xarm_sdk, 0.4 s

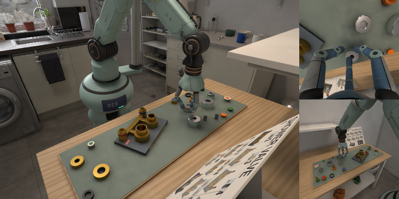R 449 206 79, -1 0 -100, 65 76 -1, 28, tips 0 -22 146, 19 11 147, -19 11 146. Base. Camera 901 -203 469, -77 39 -51, 46 89 -2
arm.set_servo_cartesian([449.2, 205.8, 78.6, -179.6, -0.2, 139.2])
arm.set_gripper_position(167)
arm.move_thumb(0.0, -21.9, 146.0)
arm.move_index(19.2, 11.2, 146.5)
arm.move_middle(-18.6, 11.3, 146.3)
base.move(0.0, 0.0, 0.0)

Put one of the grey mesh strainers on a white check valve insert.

arm.set_servo_cartesian([485.4, 265.7, 56.4, -180.0, -0.2, 135.9])
arm.move_index(19.2, 11.4, 146.5)
arm.move_middle(-18.6, 11.4, 146.3)
base.move(0.1, 0.0, 0.0)
